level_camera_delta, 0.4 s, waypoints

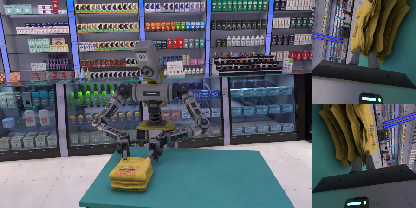R -189 610 1201, 12 22 -97, -3 -97 -22, 12. L -62 610 1182, -39 22 -89, 3 97 22, 23. Base. Camera 679, -1 24 97, 100 3 0

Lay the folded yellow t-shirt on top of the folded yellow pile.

R500492498500500500520 L500492499500500500510 B500500500
